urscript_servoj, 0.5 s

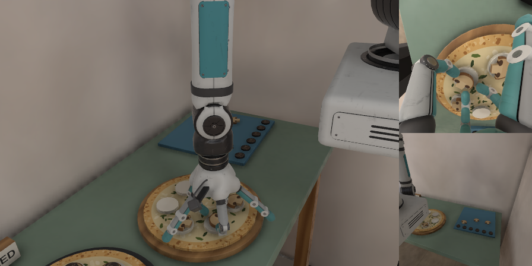R joints -28 48 130 -3 2 82, 361 161 41, 0 0 -100, 63 -78 0, 44, tips 0 -31 133, 112 -36 129, 17 24 132, -18 24 133, -112 -36 130. Torso joints 859. Base. Camera 107 694 574, 41 -78 -47, -89 -44 -5
servoj([-0.4904, 0.8296, 2.2758, -0.0505, 0.0383, 1.4307])
rq_move(183)
set_thumb([0.000, -0.031, 0.133])
set_index([0.112, -0.036, 0.129])
set_middle([0.017, 0.024, 0.132])
set_ring([-0.018, 0.024, 0.133])
set_little([-0.112, -0.036, 0.130])
set_torso([0.859])
set_base([0.000, 0.000, 0.0000])

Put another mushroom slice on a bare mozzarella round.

servoj([-0.3128, 0.6914, 2.3489, 0.0013, 0.1045, 1.0159])
rq_move(178)
set_thumb([0.000, -0.032, 0.132])
set_index([0.112, -0.037, 0.130])
set_middle([0.019, 0.026, 0.132])
set_ring([-0.019, 0.026, 0.133])
set_little([-0.112, -0.036, 0.129])
